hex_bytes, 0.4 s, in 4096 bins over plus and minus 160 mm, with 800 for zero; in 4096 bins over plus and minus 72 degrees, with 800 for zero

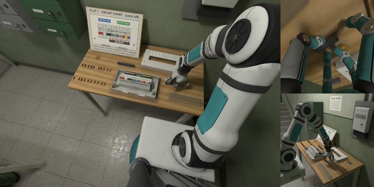R 253 725 450, 3 99 12, 23 -12 97, 25, tips 0 -20 147, 62 -20 146, 12 16 147, -12 16 147, -62 -20 146. Base. Camera 760, 0 90 44, 100 0 0

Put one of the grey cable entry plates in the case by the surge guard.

7F97F087D800800800D7F800800800800800800800800800800800800800800800800800800
